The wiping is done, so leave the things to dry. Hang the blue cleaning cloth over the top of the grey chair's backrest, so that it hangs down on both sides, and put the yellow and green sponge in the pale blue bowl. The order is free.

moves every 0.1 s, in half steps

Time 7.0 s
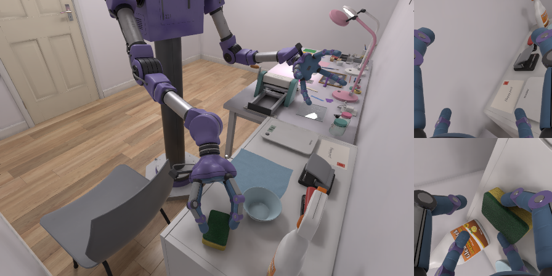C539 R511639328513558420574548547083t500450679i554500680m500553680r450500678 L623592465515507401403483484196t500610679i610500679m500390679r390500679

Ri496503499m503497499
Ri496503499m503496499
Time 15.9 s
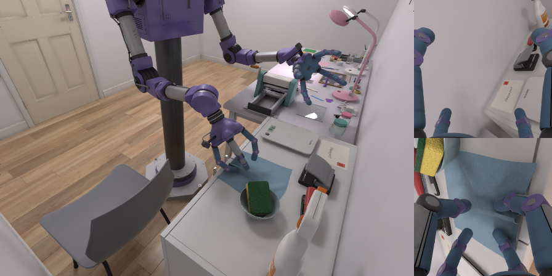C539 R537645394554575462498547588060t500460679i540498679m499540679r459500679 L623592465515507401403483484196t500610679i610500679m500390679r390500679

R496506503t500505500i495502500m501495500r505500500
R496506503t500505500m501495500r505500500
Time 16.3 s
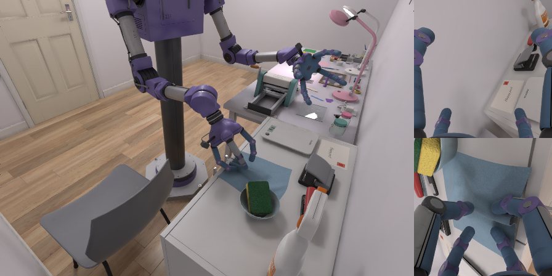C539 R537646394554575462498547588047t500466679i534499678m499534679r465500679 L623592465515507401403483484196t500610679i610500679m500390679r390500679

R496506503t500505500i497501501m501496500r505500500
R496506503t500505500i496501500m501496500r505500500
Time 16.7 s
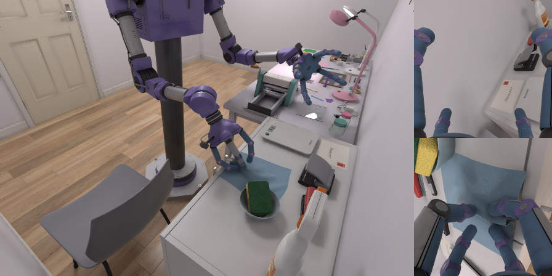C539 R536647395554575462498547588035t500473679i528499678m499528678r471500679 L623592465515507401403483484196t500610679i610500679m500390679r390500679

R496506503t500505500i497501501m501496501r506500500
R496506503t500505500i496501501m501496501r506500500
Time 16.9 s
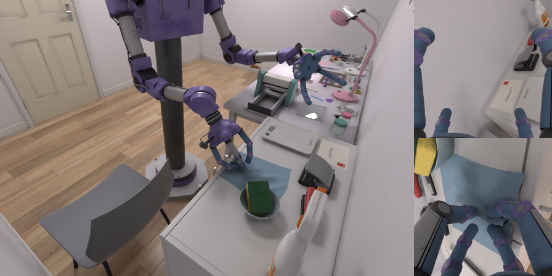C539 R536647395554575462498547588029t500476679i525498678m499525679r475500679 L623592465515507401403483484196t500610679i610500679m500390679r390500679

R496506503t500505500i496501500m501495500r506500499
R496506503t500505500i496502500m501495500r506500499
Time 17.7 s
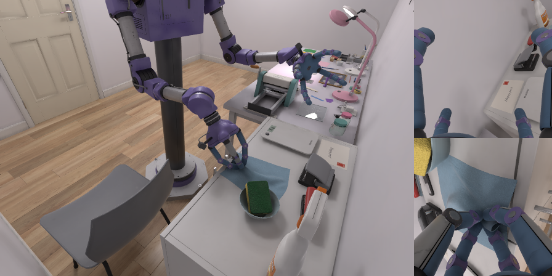C539 R534648396554575462498547588006t500488680i514498679m499513679r486500680 L623592465515507401403483484196t500610679i610500679m500390679r390500679

R497504501t500506499i495502500m501494500r507500499
R497504501t500507499i494501500m501494500r508499499
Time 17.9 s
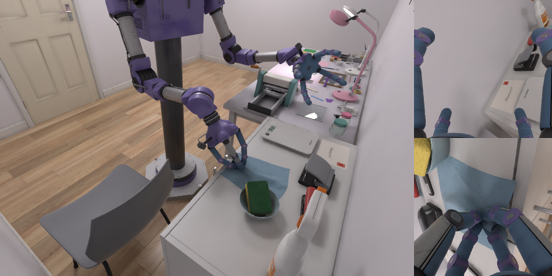C539 R534648396554575461498547588004t500488681i513498680m499512680r486501681 L623592465515507401403483484196t500610679i610500679m500390679r390500679

R496506503t500508499i494502499m501492501r510499500
Rt500510499i491502501m501491500r511499499
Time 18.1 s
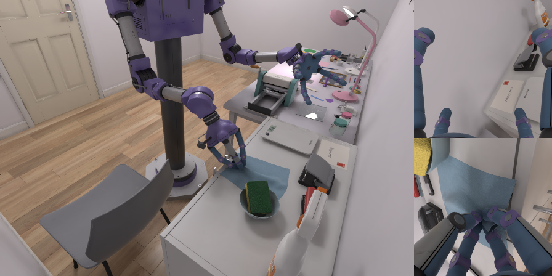C539 R534648396554574461498547588001t500489682i513498682m498509683r487500684 L623592465515507401403483484196t500610679i610500679m500390679r390500679

Ri490502499m502497497r506500495
Rt500512495i487502495m502490495r514501493
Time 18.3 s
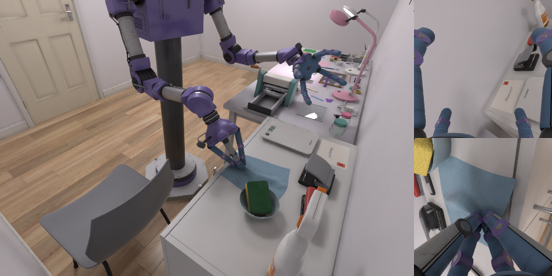C539 R534647396555574461498547588003t500488684i510498684m497511683r488499684 L623592465515507401403483484196t500610679i610500679m500390679r390500679

Rt500521489i477502485m502474487r527502486
Rt500529483i468502477m503463479r538501479
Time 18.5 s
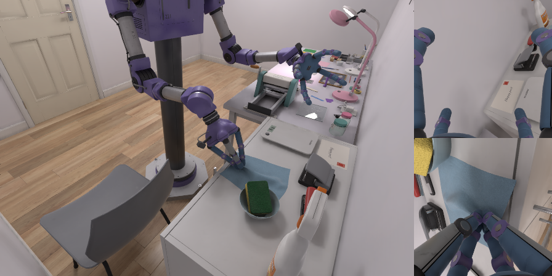C539 R534647396554574461498547588001t500489684i510498684m498510684r490498684 L623592465515507401403483484196t500610679i610500679m500390679r390500679

Rt500532481i463502472m503459474r540501475
Ri463502473r541502474
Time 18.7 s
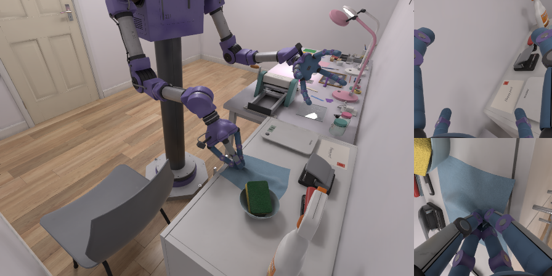C539 R534648396554574461498547588000t500488684i510496683m498507682r491497683 L623592465515507401403483484196t500610679i610500679m500390679r390500679

hold
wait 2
R502488496
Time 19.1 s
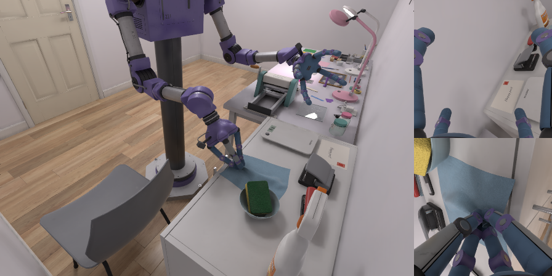C539 R534648396554575461498547588000t500488684i511496683m499507682r491497683 L623592465515507401403483484196t500610679i610500679m500390679r390500679

R505464496
R514430491t500530483i466503477m501466479r536503478
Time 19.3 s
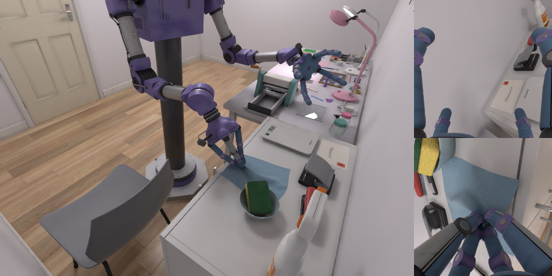C539 R534643396554575461498547588000t500488684i511497683m499508682r491497683 L623592465515507401403483484196t500610679i610500679m500390679r390500679

R517410489t500523488i475503485m501475487r527503486
R517398484t500521489i477503486m501478488r524503487
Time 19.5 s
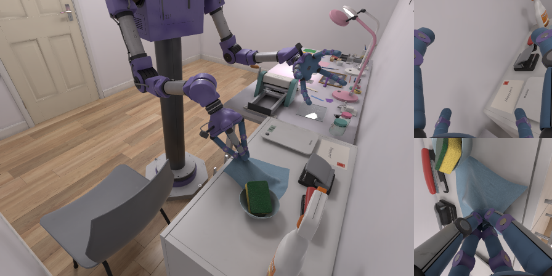C539 R536633394554575461498547588000t500488684i511497683m499508683r490497684 L624592465515507401403483484196t500610679i610500679m500390679r390500679

R512394486500502500500t500521490i479503488m501479490r523503489
R497392487498506499500m501479489
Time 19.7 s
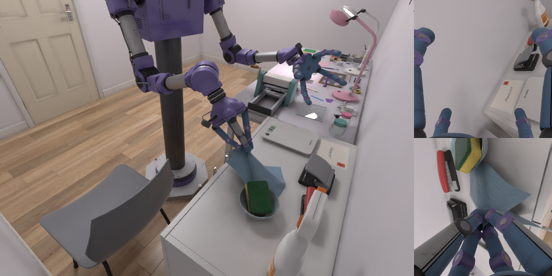C539 R537622393554574461499547588001t500489684i511497683m499509683r490498684 L623592465515507401403483484196t500610679i610500679m500390679r390500679

R480394490499508497500
R463400492499512497500i478502488
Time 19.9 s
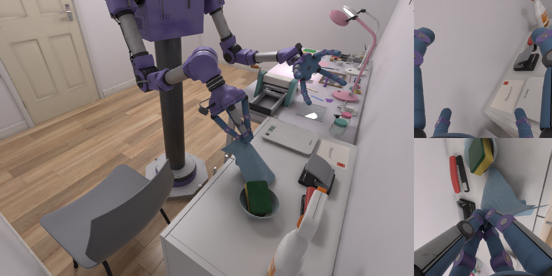C539 R534611392553574458503548588001t500489684i512498683m499510684r491499683 L623592465515507401403483484196t500610679i610500679m500390679r390500679

R451406495497516496500t500522489i474502486m501474486r526501486
R443410498497518496500t500524487i471502483m501470483r530501483
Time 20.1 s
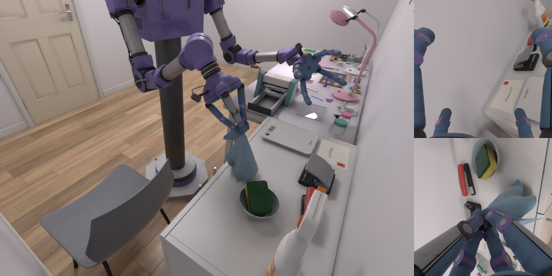C539 R529601391552572454509549587000t500490684i511498683m499510684r491499683 L624592465515507401403483484196t500610679i610500679m500390679r390500679

R443416498496518498500t500526486i468502481m501467481r533501481
R454432497498514499500t500528484i465502477m501464478r536501478
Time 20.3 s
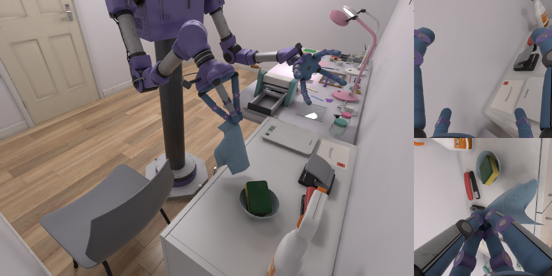C539 R523592391549571450515550586000t500490684i511498683m499510683r491499683 L623592465515507401403483484196t500610679i610500679m500390679r390500679

R467450499500510500500t500530483i463502475m501461476r539501476
R481474497500506500500t500531482i461502474m501460474r540501474
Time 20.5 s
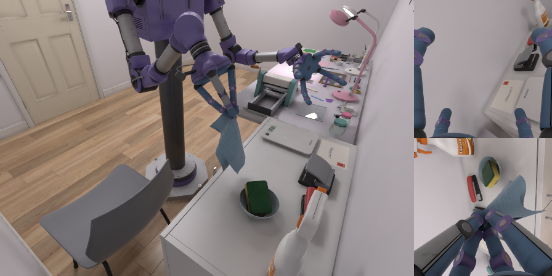C539 R520588391548571449518550585000t500490684i511498683m499509683r491499683 L623592465515507401403483484196t500610679i610500679m500390679r390500679

R494490499t500525486i469502481m501468481r532501481
R500500500t500519490i478502487m501477488r523501488
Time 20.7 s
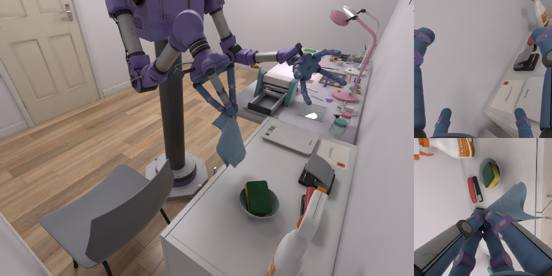C539 R519587391548571448518550585000t500490683i511499683m499510684r490499684 L624592465515507401403483484196t500610679i610500679m500390679r390500679

Ri478501488
hold
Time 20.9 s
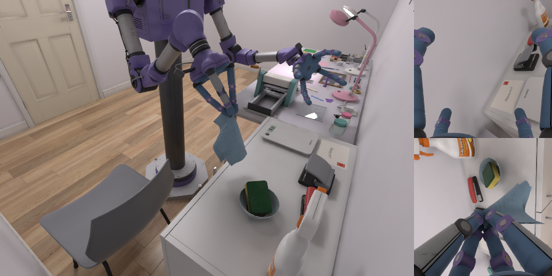C539 R519587391548571448518550585000t500490683i511499683m499510684r490499684 L623592465515507401403483484196t500610679i610500679m500390679r390500679

hold
hold
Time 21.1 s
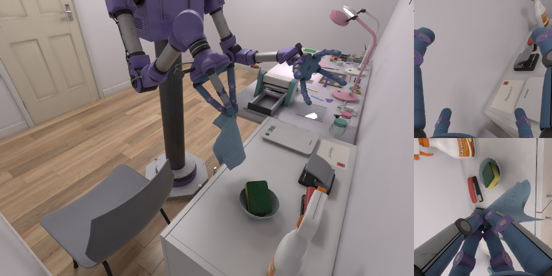C539 R519587391548571448518550585000t500490683i511499684m499510684r490499684 L623592465515507401403483484196t500610679i610500679m500390679r390500679

hold
Rt500519491
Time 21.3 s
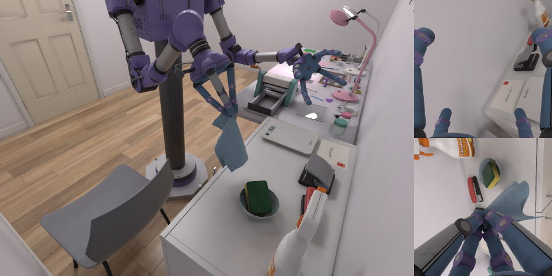C539 R519587391548571448518550585001t500490684i511499684m499510684r490499684 L623592465515507401403483484196t500610679i610500679m500390679r390500679

hold
hold
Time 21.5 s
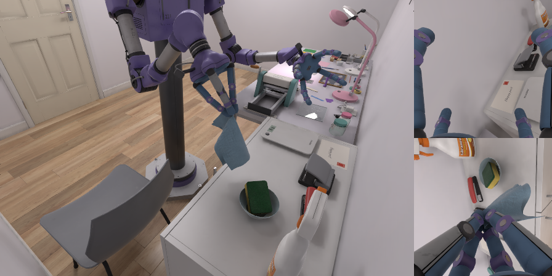C539 R519587391548571448518550585000t500490683i511499684m499510684r490500684 L623592465515507401403483484196t500610679i610500679m500390679r390500679

hold
hold
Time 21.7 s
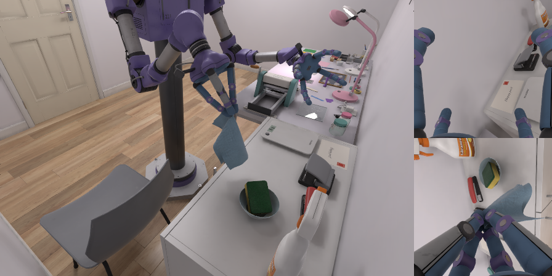C539 R519587391548571448518550585000t500490683i511499684m499510684r490500684 L623592465515507401403483484196t500610679i610500679m500390679r390500679

hold
hold
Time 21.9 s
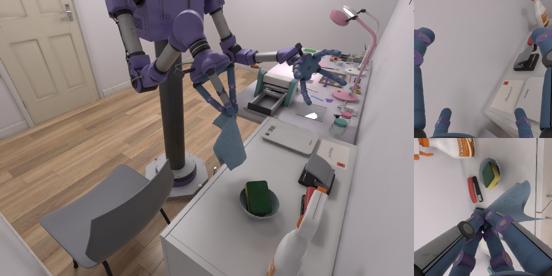C539 R519587391548571448518550585000t500490683i511499684m499510684r490500684 L623592465515507401403483484196t500610679i610500679m500390679r390500679

hold
hold
